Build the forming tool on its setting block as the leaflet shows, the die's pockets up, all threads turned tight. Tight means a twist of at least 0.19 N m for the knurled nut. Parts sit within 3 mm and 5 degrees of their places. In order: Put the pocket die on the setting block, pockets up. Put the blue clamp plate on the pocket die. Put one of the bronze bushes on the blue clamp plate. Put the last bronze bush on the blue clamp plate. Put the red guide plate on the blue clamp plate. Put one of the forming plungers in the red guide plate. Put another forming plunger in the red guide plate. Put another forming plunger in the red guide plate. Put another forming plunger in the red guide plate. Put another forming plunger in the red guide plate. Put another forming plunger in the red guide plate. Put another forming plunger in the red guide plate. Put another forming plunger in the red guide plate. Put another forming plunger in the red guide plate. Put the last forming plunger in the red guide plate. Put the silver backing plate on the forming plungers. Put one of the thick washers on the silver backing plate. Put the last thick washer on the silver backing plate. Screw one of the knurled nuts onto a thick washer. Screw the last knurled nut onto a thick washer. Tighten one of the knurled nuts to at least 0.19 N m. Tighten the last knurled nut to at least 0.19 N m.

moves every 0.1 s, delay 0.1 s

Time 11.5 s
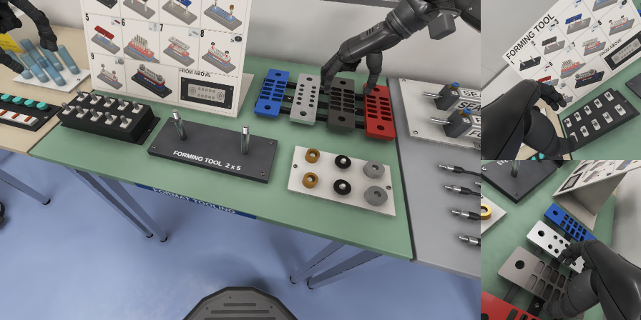C555 R566585361512599496405513528071t515505625i524590626m506591625r490540566l479539559e610541287 L412553342502600504465504406044t515484624i524426626m506424625r490460566l478461560e371542257

R500510500t500498500i500501500m500499500r500500501l500500501 L475526515502513500500t500490500i500506500m500512500
R501504499i500502500l500500501 L479523512502511500500t500490500i500506500m500505500
R501499499r500500502 L484519509501509500500t500491500m500505500
Rm500502500 L487514507501507500500t500496500m501503500
L493508504t500498499i500503499m500502499
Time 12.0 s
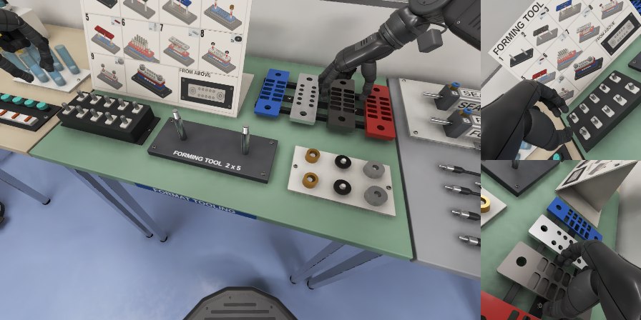C555 R566588361512599496405513528072t515504625i524590626m506590625r490540566l478539560e610543287 L402564348504600505449506414020t515471625i524436626m506435625r490460566l478461560e370546256

L498502501501502500500t500491497i499505498m500505498r500500498l501500498
Lt500499500i500500499m500501500r501500500l501500500
Li500498501r500500501
hold
hold
hold
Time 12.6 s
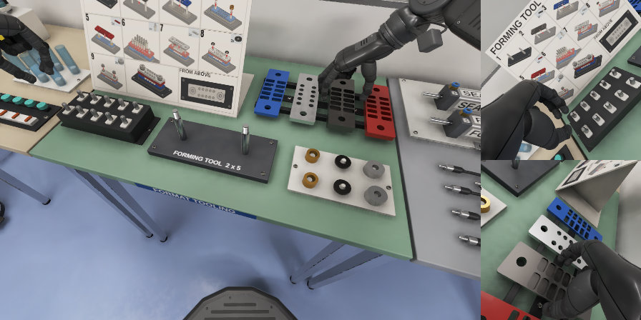C555 R566588361512599496405513528072t515503625i524590626m506591625r490540566l478539560e610543287 L402564349504600506448507415018t515469624i524436626m506437625r490460566l479461560e370546256

R501499499 L501498498
hold
hold
L501498499
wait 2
R502505501i500501500
R503511502t500507500i500497500m500496500r500500499l501500499
R502515502t500501500i500499500m500498500r499500500l501500500
R501514501t500504500i500498500m500497500r499500500
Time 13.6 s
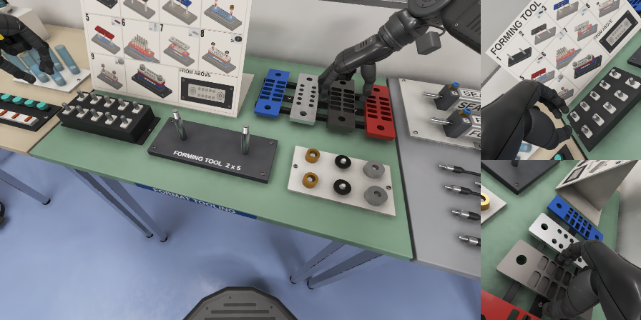C555 R566591362512599496405513528068t515506625i524589626m506589625r490540566l479539559e610545288 L402564349504600506448507415018t515469624i524436626m506437625r490460566l479461560e370546256

R500510500t500515499i500492500m500492499r500500498l500500498
R500508499t500502500i500499500m500498500r501500500l500500501
R501504498t500496500m500502501l500500501
Rt500494500m500505501r500500501l500500501
Rm500503500
